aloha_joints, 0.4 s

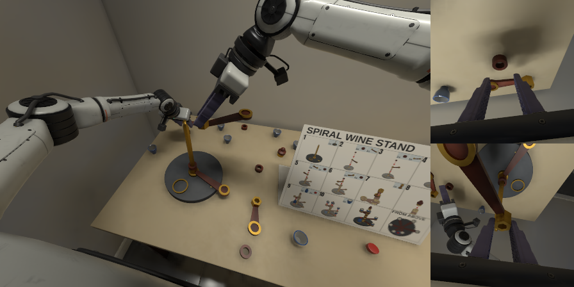R joints 104 9 -89 76 118 -68 -29, 465 140 313, -5 54 -84, -100 -9 1, 30. L joints 80 37 -101 59 74 -42 33, 718 322 61, 55 0 -84, 0 100 0, 47. Torso joints 392. Base. Head 14 46. Camera 148 20 562, 68 17 -72, 25 -97 0
[1.404, 0.649, -1.756, 1.033, 1.286, -0.739, 0.570, 0.36, 1.814, 0.152, -1.547, 1.325, 2.067, -1.180, -0.505, 0.23, 0.392, 0.000, 0.000, 0.000, 0.249, 0.800]

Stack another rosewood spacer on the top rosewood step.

[1.405, 0.650, -1.758, 1.037, 1.281, -0.739, 0.574, 0.36, 1.824, -0.051, -1.508, 1.053, 2.097, -1.254, -0.618, 0.00, 0.391, 0.000, 0.000, 0.000, 0.249, 0.800]
